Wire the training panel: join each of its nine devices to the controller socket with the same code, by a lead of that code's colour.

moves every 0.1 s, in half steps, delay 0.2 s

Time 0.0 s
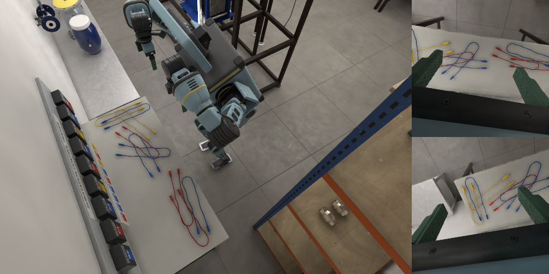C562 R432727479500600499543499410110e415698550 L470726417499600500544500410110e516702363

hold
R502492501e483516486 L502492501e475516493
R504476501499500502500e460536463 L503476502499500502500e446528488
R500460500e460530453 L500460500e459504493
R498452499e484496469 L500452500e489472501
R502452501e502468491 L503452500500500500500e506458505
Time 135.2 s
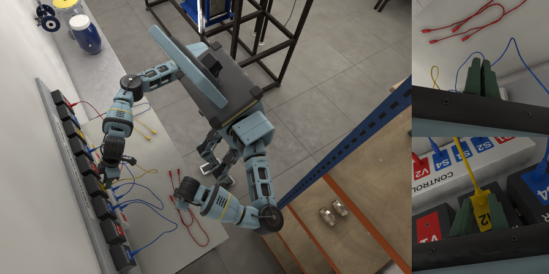C562 R395756330465583456550476416024e416720431 L473771318480598507470500405003e554737290

R548482587507494495500e465476569 L473588596512562514500
R524490608509492495500e459480590 L472588593513562513500
R500496625512488492500e457490606 L473588591514562511500
R490500635515484491500 L478592592515562510500
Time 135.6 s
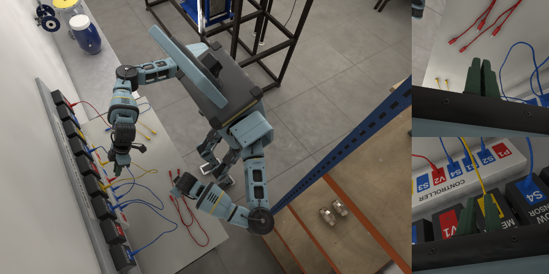C562 R406749343467584457551477417006e410714443 L467790338476594524430500429003e548746290

R481502636515482491500 L480590586515560507500
R479502636516482492500 L483588579512556504521
R473504634516482492500e486510614 L485578564508538503500e446546526
R471502633516482492500e495512616 L489566550506518502500
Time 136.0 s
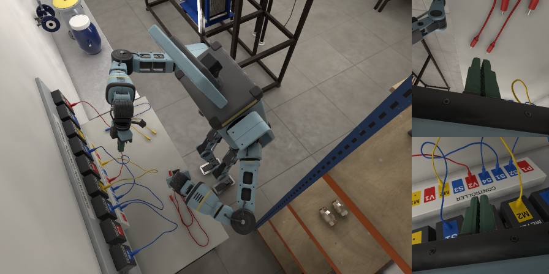C562 R405749370475589461558481421002e402714467 L462810358486589543405501467003e535759293

R470502634516482492500e503514612 L492546529503506502500
R468504633518482494500e509518607 L498530516502502501500
R466502634518482494500e517514601 L498512506
R463504634518482494500e524512595 L499504502
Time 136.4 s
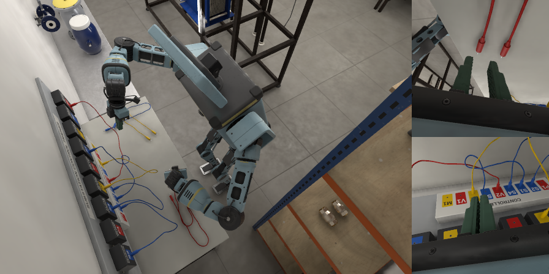C562 R399749399485594468568487427002e401717491 L459824369493587549401501486024e526768298

R461504635518484494500
R461504633518484496500
R461502630518484496500
R462502625518484496500
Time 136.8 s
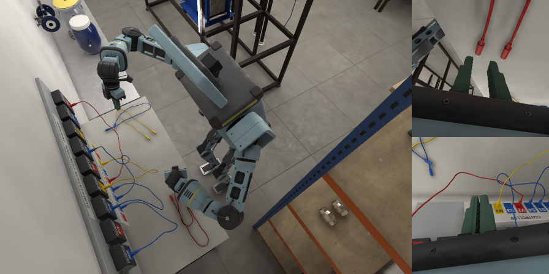C562 R391750427492597478576492435002e406720512 L459826369493587549401500486024e525768299

R466502611515490497500
R471502592511494499500
R479502562508498499500
R487502538506500499500
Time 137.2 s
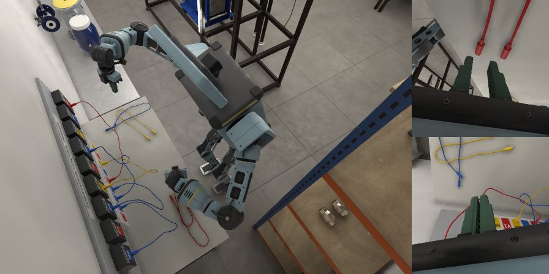C562 R385750451496599488582497443002e412724526 L459826369493587549401500486024e525768299

R494500518504500501500 L500500500
hold
hold
hold
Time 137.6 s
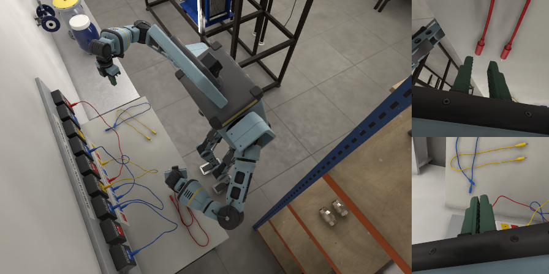C562 R381750463496600493583499444002e415725531 L459826369493587549401500486024e525768299

L500508503
L501516508
L503526512500502500500
L502532514500504500500
